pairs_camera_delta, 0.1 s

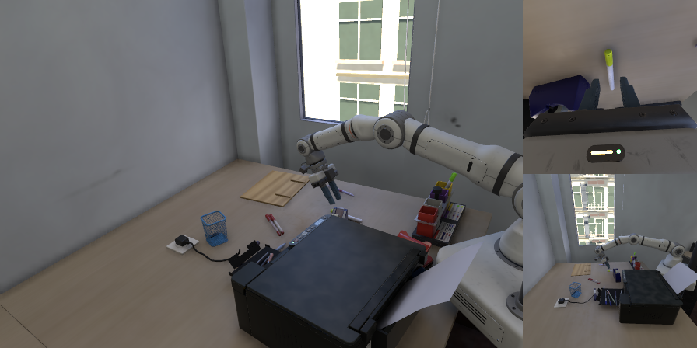R 274 93 1434, 45 89 6, 67 -38 64, 33. Base. Camera 785, -9 -90 -43

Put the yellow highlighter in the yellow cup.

position x=+1 y=+12 z=+6 rotation rx=-0.1 ry=-0.1 rz=+0.2 | base forward=+0 left=+0 turn_left=+0.0
